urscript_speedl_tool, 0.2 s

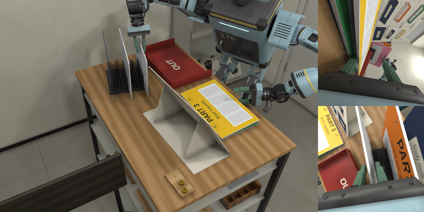R -94 830 1366, 10 90 -43, -97 1 -22, 27. L 378 962 1155, -98 17 11, -18 -98 -10, 70. Base. Camera 1020, 0 66 75, 100 0 0

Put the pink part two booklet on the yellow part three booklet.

speedl(in_tool([-0.001, 0.000, 0.003, 0.00, 0.00, 0.00]), a=5) # right
rq_move(255) # right
speedl(in_tool([0.001, 0.000, 0.002, 0.00, 0.00, 0.00]), a=5) # left
rq_move(94) # left
set_base([0.000, 0.000, 0.00])
